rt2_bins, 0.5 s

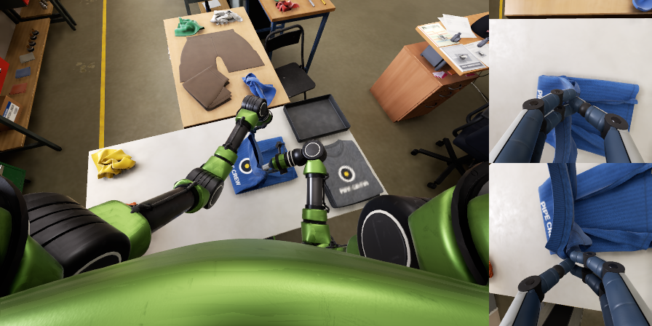R 399 -113 208, 13 34 -93, 20 -93 -31, 0, tips 0 -4 145, 12 8 146, -12 6 146. L 610 -59 207, 16 25 -95, 27 -94 -20, 0, tips 0 6 143, 12 -1 145, -12 4 144. Base. Head -1 66. Camera 92 -2 980, 40 -1 -92, -2 -100 0

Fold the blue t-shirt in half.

0 120 164 128 128 128 135 255 128 128 128 128 128 128 128 128 128 118 169 128 128 128 135 255 128 128 128 128 128 128 128 128 128 138 102 121 128 128
